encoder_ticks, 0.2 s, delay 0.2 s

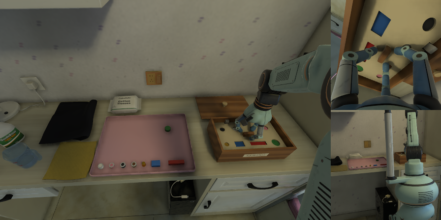R joints 20 20 100 1 54 -22, 429 -172 81, -6 -3 -100, 100 2 -6, 44, tips 0 -30 147, 26 15 146, -26 15 146. Torso joints 208. Base. Head -3 46. Camera 57 206 617, 70 -3 -72, -5 -100 0
2275,2270,3183,2057,2658,1802,44,0,-30,147,26,15,146,-26,15,146,208,0,0,2048,2016,2568

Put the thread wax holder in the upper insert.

2241,2227,3158,2053,2725,1805,33,0,-26,146,22,13,145,-22,12,145,208,0,0,2048,2015,2568
